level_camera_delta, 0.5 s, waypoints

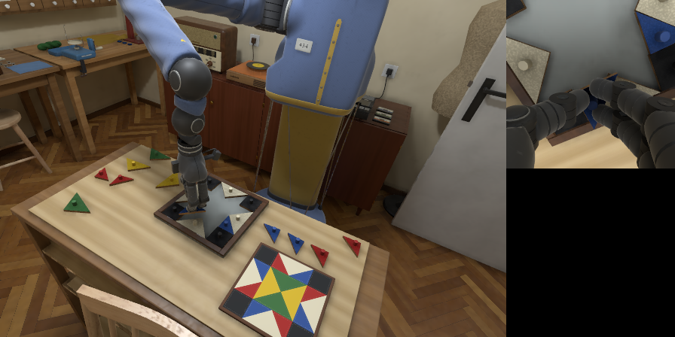R -120 583 591, 1 100 -1, 50 -1 -87, 1, tips 0 -13 177, 15 8 177, -15 13 179. Base. Camera 663, 6 60 80, 100 -9 0

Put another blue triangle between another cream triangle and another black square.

R492519502500499501499t500504498i500500500m500496498 B500500500
